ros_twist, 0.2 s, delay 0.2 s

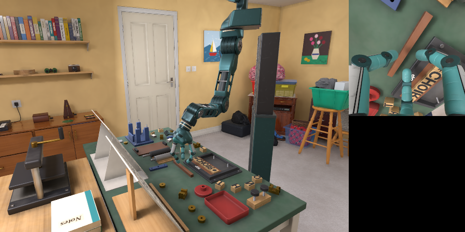R 276 413 54, 0 -1 -100, -71 -70 1, 37, tips 0 -27 152, 23 13 152, -23 13 153. Base. Camera 52 1331 526, 27 -93 -26, -96 -27 -3

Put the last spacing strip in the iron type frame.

twist: {linear: {x: 0.001, y: 0.000, z: -0.075}, angular: {x: 0.00, y: 0.00, z: 0.00}}
gripper: {position: 0.037}
thumb: {thumb_x: 0.000, thumb_y: 0.000, thumb_z: 0.000}
index: {index_x: 0.000, index_y: 0.000, index_z: 0.000}
middle: {middle_x: 0.000, middle_y: 0.000, middle_z: 0.000}
cmd_vel: {linear: {x: 0.000, y: 0.000}, angular: {z: 0.00}}
